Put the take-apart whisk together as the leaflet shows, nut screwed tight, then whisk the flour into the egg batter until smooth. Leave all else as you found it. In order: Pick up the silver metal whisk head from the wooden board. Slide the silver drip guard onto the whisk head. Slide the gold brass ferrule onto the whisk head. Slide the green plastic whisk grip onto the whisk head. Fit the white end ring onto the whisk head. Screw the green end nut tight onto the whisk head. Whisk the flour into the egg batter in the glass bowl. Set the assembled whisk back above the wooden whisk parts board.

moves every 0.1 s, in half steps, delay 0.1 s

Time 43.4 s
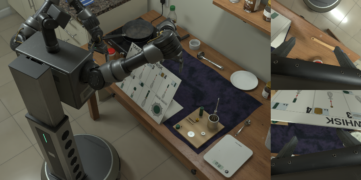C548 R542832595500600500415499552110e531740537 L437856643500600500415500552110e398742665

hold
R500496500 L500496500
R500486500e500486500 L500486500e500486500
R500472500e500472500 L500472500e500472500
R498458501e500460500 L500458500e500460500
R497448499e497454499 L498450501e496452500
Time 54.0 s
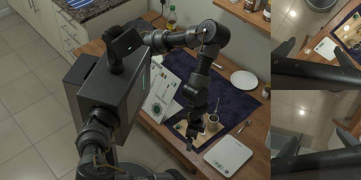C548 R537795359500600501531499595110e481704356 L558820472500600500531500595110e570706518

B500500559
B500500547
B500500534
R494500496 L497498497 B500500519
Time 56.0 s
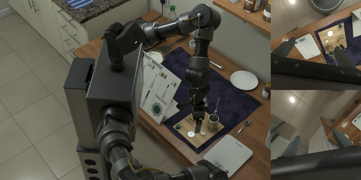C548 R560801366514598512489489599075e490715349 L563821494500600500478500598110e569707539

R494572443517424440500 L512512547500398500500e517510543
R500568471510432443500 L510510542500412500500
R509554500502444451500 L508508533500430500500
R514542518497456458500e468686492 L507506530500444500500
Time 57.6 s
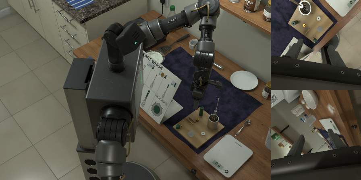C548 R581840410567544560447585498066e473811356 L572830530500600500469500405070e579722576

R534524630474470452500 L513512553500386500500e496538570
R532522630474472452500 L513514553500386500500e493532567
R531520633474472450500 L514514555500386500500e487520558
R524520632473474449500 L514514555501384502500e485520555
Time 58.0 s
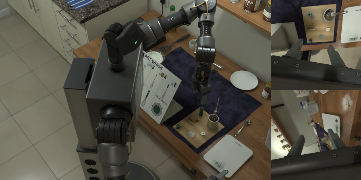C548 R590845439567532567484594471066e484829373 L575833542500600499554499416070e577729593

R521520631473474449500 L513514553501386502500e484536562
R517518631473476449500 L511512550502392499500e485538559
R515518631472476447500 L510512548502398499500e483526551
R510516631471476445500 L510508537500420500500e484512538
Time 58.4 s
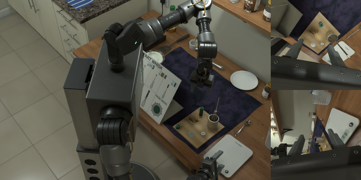C548 R593849463565523573519588456066e490837385 L578836551500600500595500469070e575735602

R507516633470476443500 L505506526500444500500e488506523
R501514631471476441500 L502504514500470500500
R496514624471478441500
R492514620471480441500 L500500500500498500500
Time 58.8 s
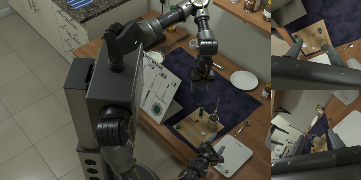C548 R595852492559512580562557446066e500842404 L579837556500600500600500504070e572736608

R488514619473480440500
R485512614475480439500
R484512606477482443500 L500500500
R487510584480486454500
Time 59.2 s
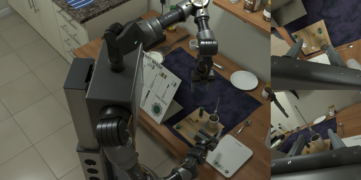C548 R593855516551505586584516449066e509843416 L579837556500600500600500504070e572736608

R491506559486490469500
R494504531493494484500
R496502511497498493500
R498500501
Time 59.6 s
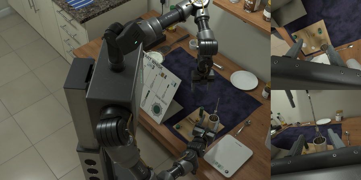C548 R592856524548503588588500452066e512842420 L579837556500600500600500504070e572736608

hold
hold
R506504508501500502491
R513510520501500502474
R523516538500500504500
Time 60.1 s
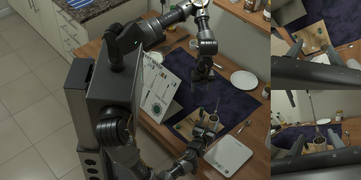C548 R592856524548503588588500452063e512842421 L579837556500600500600500504070e572736608

R530518548500500504485e536486547
R531512554e540482550
R529508551500500500497e538480546
R522504540e529484540
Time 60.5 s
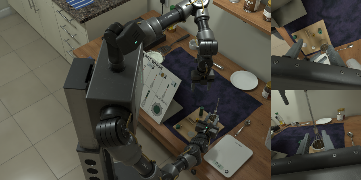C548 R597859533548504588588502452033e519840430 L579837556500600500600500504070e572736608

R516502530
R507502516
hold
hold
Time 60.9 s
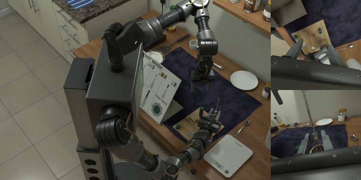C548 R601860540547504588588502452030e524837436 L579837556500600500600500504070e572736608

R499498498498500501470
hold
hold
hold
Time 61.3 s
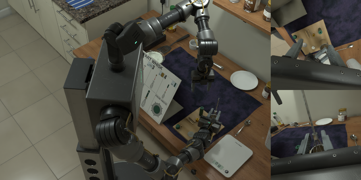C548 R601860540548505588588502452019e524837436 L579837556500600500600500504070e572736608

hold
R500500500
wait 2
R500486500502500499500
R500470500
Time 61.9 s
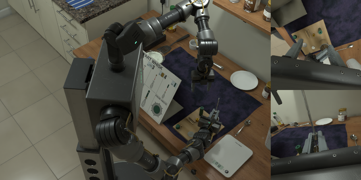C548 R601860540548505588588502452013e524837436 L579837556500600500600500504070e572736608

R497446499
R497428499503500497500
R497416499
R497416493503500497500
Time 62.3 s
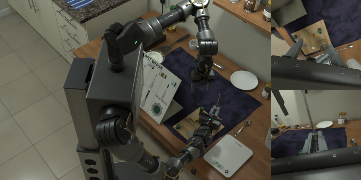C548 R601850540548504588588502452013e524837433 L579837556500600500600500504070e572736608

R491436471503500497500
R486460445 L499500498
R481484414 L496508491500498500500
R479496393 L493518479500496500494
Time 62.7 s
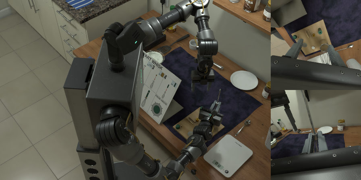C548 R599837534548502588588500452013e524837425 L579837556500600500600500504070e572736608

R477504383e457502403 L487538462502492499500
R475504384 L482556445502488499489
R477514394 L476570432500484500500
R481526403 L473578424500482500495
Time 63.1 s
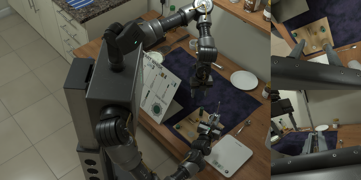C548 R594837512548502588588500452013e516837406 L577844549500600500600500509059e577742600

R484552430 L472582423500482500500
R491570456 L472584423500484500496e528572406
R495566478 L472584423499484498500
R498546490 L475582428499484498500
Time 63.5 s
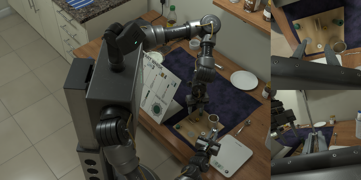C548 R591846497548501588588500452013e509836396 L571860534500600501598500521050e584756582

R499522498 L481580447498488501500
L489576470498492501500
L495560489
L497540499
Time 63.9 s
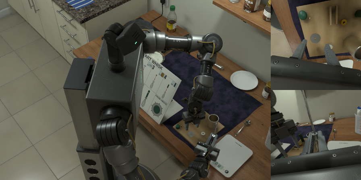C548 R590853496548501588588500452013e508837397 L567878522499600501595500530050e584774569

L500520500
hold
hold
hold
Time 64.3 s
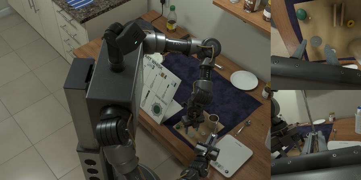C548 R590852496548501588588500452013e508837397 L567882522500600500595500530050e584776569

R500500500 L500508500
L502518499e499508492
L502526499
L502528499499500498500
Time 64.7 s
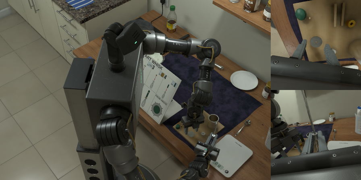C548 R591853496548501588588500452013e508837397 L567884522500600500595500530050e584777568

L500524500
L500516500e494522505
Le495516509
hold
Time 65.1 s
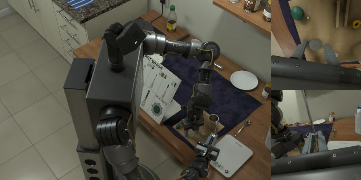C548 R591853496548501588588500452013e508837397 L567889522500600500595500530050e583782568

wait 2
L500502500
L500504500
L500504500
hold
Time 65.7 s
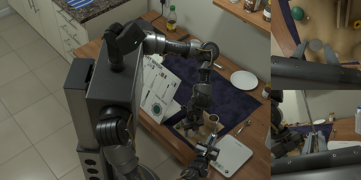C548 R590852496548501588588500452013e508837397 L567889522500600500595500530050e583782569

hold
L500502500502500499486
L500500500502500499460
L500500500500500500460
L500500500500500500462
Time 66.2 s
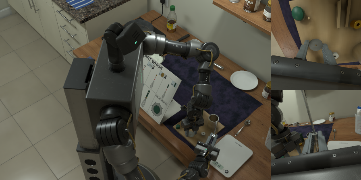C548 R590853496548501588588500452013e508837397 L567889522500600500595500530038e583782569

hold
hold
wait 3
L500490500
L500474500
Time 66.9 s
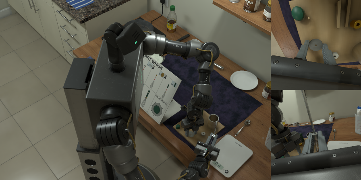C548 R591853496548501588588500452013e508837397 L567888522500600500595500530038e583782568

L500450500
L500428500
L500410496e514426498
L502402486
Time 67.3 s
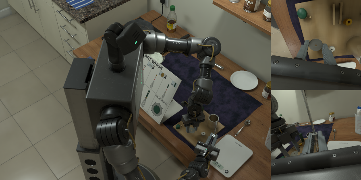C548 R591853496548501588588500452013e508837397 L567877522500600500595500530038e584776570

L506402469
L509406452
L511408440
L513408435
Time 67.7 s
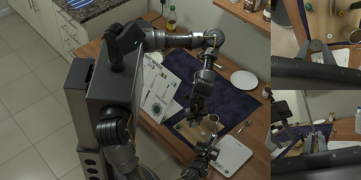C548 R591853496548501588588500452013e508837397 L569855513500600500595500530038e586756563

L513410435e495422445
L513410435e491424449
L514410433e488428453
L512410433
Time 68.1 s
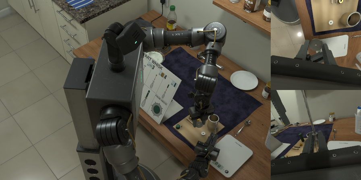C548 R590853496548501588588500452013e508838397 L571837500500600500595500530038e585742553

L514410433
L515416434e473420449
L518436437e471432445
L521460445e478458455
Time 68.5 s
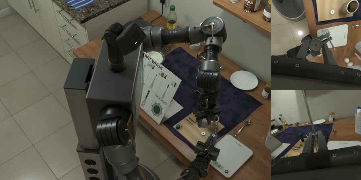C548 R591852496548501588588500452013e508837397 L574822488500600500595500530038e581731545

L521486458
L521500473
L512506488
hold
